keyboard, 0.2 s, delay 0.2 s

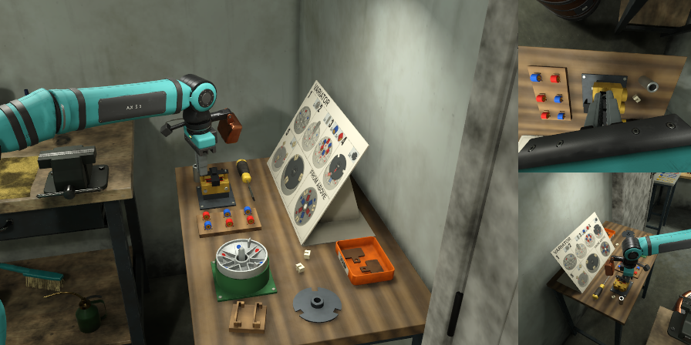R -170 732 1259, 0 100 0, -46 0 89, 8. Camera 826, -1 51 86, 100 2 0

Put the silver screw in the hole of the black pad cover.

> e24 x8
